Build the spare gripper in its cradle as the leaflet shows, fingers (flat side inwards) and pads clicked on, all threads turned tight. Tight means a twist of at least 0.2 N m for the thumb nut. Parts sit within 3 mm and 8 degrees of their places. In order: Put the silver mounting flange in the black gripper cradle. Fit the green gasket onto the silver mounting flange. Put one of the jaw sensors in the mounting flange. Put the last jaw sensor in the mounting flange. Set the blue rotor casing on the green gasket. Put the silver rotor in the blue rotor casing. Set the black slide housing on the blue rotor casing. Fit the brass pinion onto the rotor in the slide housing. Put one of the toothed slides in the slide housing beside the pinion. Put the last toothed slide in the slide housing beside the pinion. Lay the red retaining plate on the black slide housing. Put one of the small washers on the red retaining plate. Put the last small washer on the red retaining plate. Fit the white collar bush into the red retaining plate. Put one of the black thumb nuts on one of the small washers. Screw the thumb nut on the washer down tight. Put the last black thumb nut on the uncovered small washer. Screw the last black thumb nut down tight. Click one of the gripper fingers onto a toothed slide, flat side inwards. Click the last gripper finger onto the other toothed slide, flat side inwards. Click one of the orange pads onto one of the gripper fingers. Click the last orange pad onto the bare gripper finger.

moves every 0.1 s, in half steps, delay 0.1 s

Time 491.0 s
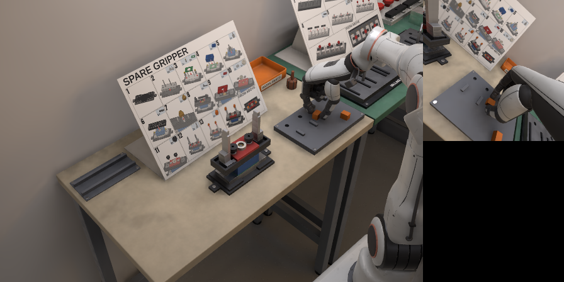C542 R568724533499600501422499562008t521545677i522588678m509562606r486557594l470555584e594629419

hold
hold
hold
Rt500506500i500496501
hold
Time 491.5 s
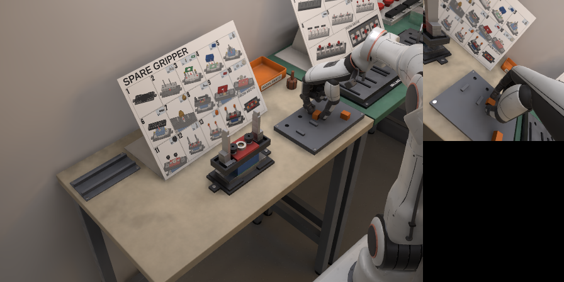C542 R568724533499600501422499562008t521545677i522588678m509562606r486557594l470555584e594629419

Rt500506500i501494500
Rt500502499
Rt500507497i501491497m500500498r500500499l500500499
Rt501512496i502487496m500499495r500500496l501501496
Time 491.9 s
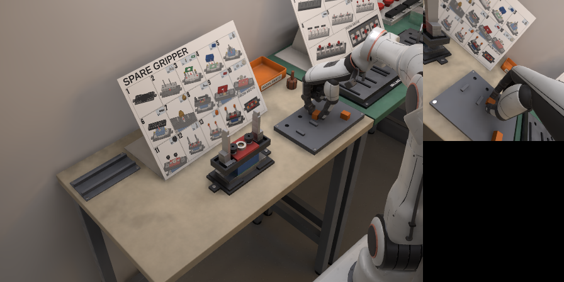C542 R568724533499600501422499562003t521549677i522585679m509562605r486557594l470555584e594629419

Rt501515496i502485495
Rt502515496m500500495r500500496l501501496
Rm500500495r500500496l501501496
Rr500500496
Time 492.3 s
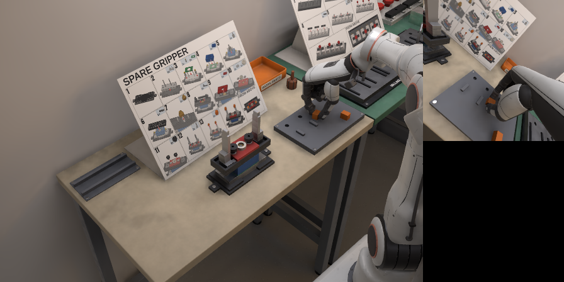C542 R568724533499600501422499562001t521550677i522583678m509562600r486557589l470556580e594629419

Rm500500496r500501496l500501497
Rm500500496r500501496l500501497
hold
R500496498m500500496r499501496l500501497
